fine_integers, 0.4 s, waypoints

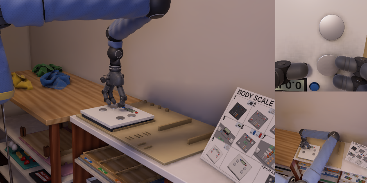R 715 19 59, 0 1 -100, -1 100 1, 37, tips 0 -30 159, 15 29 160, -15 29 160. Base. Camera -240 -1405 588, 59 77 -26, 80 -61 2
71463,1948,5864,-152,31397,109,3697,0,-3040,15862,1517,2929,16023,-1517,2885,15990,0,0,0

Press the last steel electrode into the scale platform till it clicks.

71545,602,4184,-153,31384,-514,3696,0,-3107,15887,1517,2867,16014,-1517,2842,15975,-2,0,3
